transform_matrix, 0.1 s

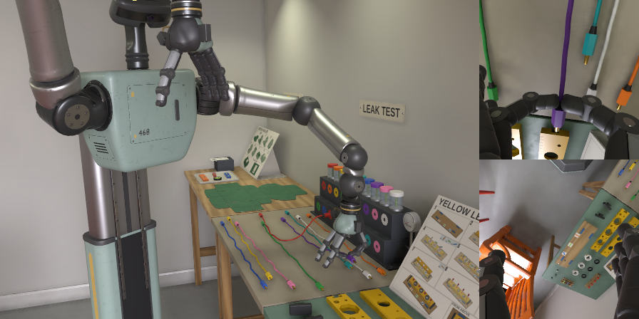R 457 -164 586, 0 0 -100, 0 100 0, 126, tips 0 -75 145, 23 74 147, 0 74 147, -23 74 147. L 510 384 58, -2 -5 -100, 53 85 -6, 1, tips 0 11 128, 23 -87 141, 0 -7 130, -23 -84 143. Base. Camera 1112 -753 628, -66 73 -20, 75 66 -4
right matrix: -1.000 0.000 -0.002 0.457 0.000 1.000 -0.001 -0.164 0.002 -0.001 -1.000 0.586; gripper: 0.126; thumb: 0.000 -0.075 0.145; index: 0.023 0.074 0.147; middle: 0.000 0.074 0.147; ring: -0.023 0.074 0.147
left matrix: -0.847 0.531 -0.023 0.510 0.531 0.846 -0.051 0.384 -0.007 -0.055 -0.998 0.058; gripper: 0.001; thumb: 0.000 0.011 0.128; index: 0.023 -0.087 0.141; middle: 0.000 -0.007 0.130; ring: -0.023 -0.084 0.143
base: 0.000 0.000 0.000

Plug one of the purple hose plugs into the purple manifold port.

right matrix: -1.000 0.000 -0.001 0.456 0.000 1.000 0.000 -0.164 0.001 0.000 -1.000 0.586
left matrix: -0.852 0.524 -0.023 0.510 0.524 0.850 -0.051 0.385 -0.007 -0.056 -0.998 0.063; gripper: 0.000; thumb: 0.000 0.000 0.121; index: 0.023 -0.081 0.143; middle: 0.000 0.013 0.116; ring: -0.023 -0.089 0.140
